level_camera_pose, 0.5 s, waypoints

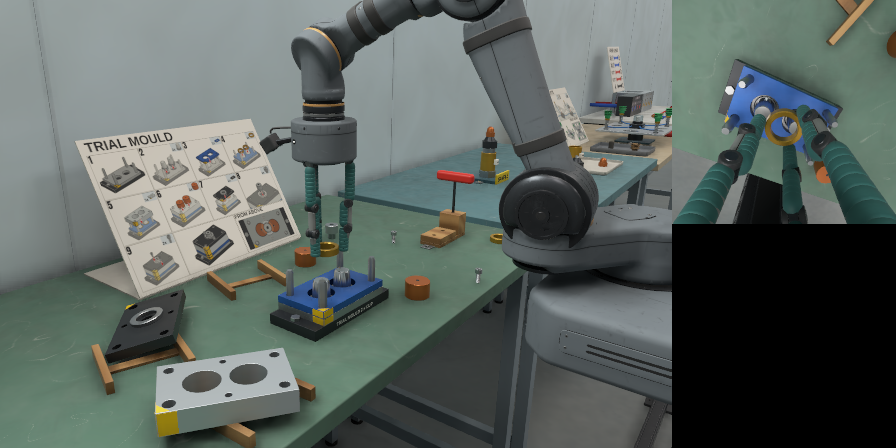R -19 294 840, 0 100 1, -47 -1 88, 42. Base. Camera 411, 0 30 95, 100 1 0
R495573460500600501453499588042 B500500500

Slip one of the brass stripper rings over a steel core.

R494580453500600501448499586037
